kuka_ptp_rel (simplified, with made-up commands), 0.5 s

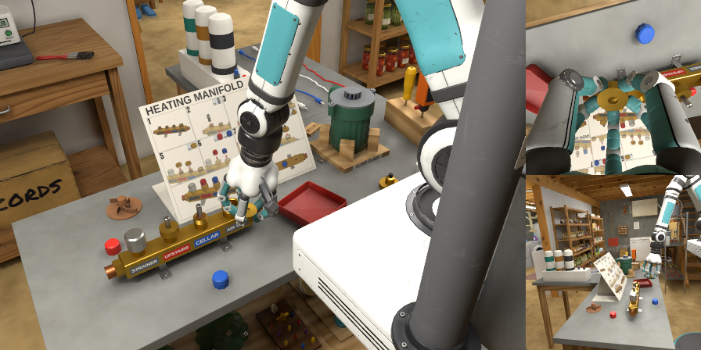R joints -20 22 138 -1 7 -3, 437 137 148, 21 7 -98, 89 39 22, 34, tips 0 -25 145, 23 -7 145, 14 20 146, -15 21 146, -25 -8 146. Torso joints 783. Base. Camera -226 489 783, 70 -41 -59, -53 -85 -4

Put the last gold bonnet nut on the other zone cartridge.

PTP_REL {A1 -0.04, A2 -0.01, A3 0.02, A4 -0.17, A5 -0.01, A6 0.21}
GRIP(19.7)
SET_index({index_x 0.0, index_y 0.0, index_z 1.1})
SET_middle({middle_x -1.1, middle_y 1.1, middle_z 1.0})
SET_base({forward -0.3, left 20.4, turn_left 0.01})
